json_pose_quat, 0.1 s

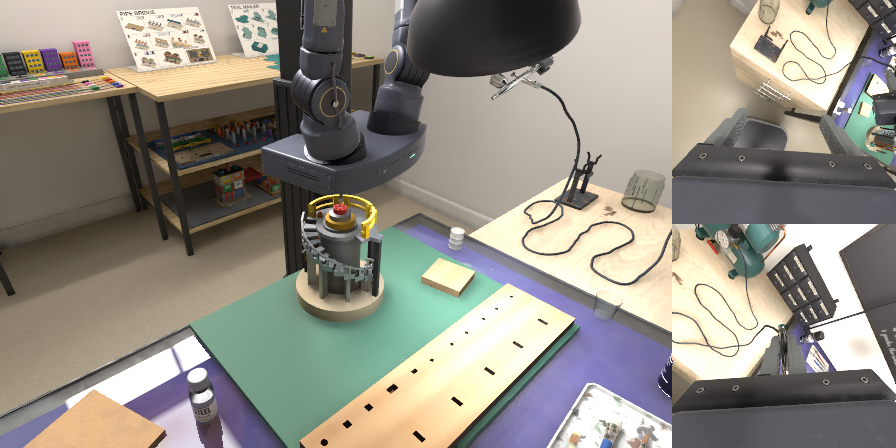R 495 -52 327, 83 -16 -53, 36 -58 73, 9. L 322 188 373, 44 -17 -88, 22 -93 29, 97. Base. Camera 722 -985 488, -53 68 -51, 79 62 0
{"right": {"position": [0.495, -0.052, 0.327], "rotation": [0.279, 0.797, 0.362, 0.395], "gripper": 0.009}, "left": {"position": [0.322, 0.188, 0.373], "rotation": [0.119, 0.960, 0.143, 0.212], "gripper": 0.097}, "base": [0.000, 0.000, 0.000]}

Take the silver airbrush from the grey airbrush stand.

{"right": {"position": [0.475, -0.108, 0.361], "rotation": [0.208, 0.837, 0.325, 0.387], "gripper": 0.000}, "left": {"position": [0.337, 0.119, 0.373], "rotation": [0.201, 0.955, 0.128, 0.176]}}
